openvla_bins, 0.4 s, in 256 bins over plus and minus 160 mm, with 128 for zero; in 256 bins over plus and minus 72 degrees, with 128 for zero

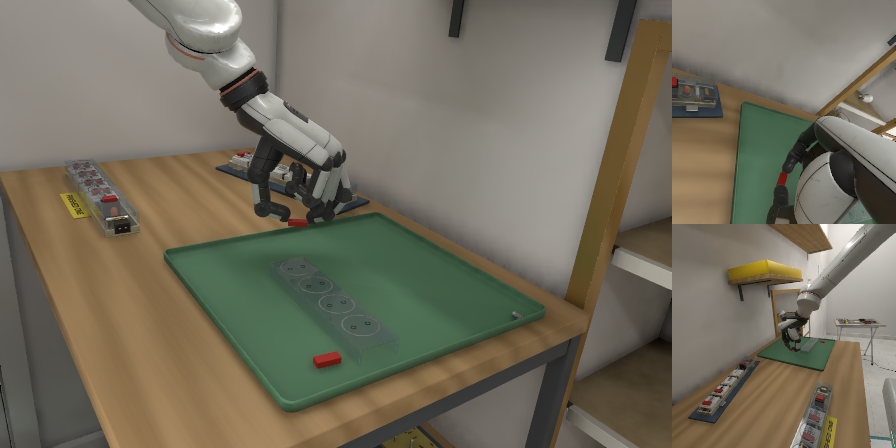R -54 0 815, -9 93 37, 99 7 8, 10, tips 25 44 155, 25 87 157, 9 64 89, -14 60 80, -31 60 72. Camera 365, 8 -92 -38

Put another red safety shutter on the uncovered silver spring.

114 95 197 129 104 120 0 128 128 128 128 128 128 128 128 128 128 128 128 128 128 128
